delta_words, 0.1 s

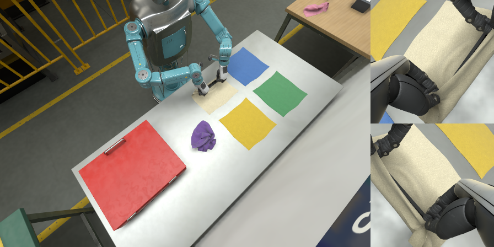R 60 998 654, -24 92 31, 74 38 -56, 0, tips 11 45 122, 20 51 125, 4 52 124. L 183 997 753, -24 92 31, -38 -38 84, 0, tips 14 -47 121, 20 -56 126, 4 -53 124. Base. Camera 1039, -4 92 39, 100 4 0

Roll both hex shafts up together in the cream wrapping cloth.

R right 6 down 2 near 9 tipaway 3 tipleft 3t508523489i500482492m500493496 L right 6 down 2 near 8 tipaway 3 tipleft 3t505481490i500521490m500508496 B500500500
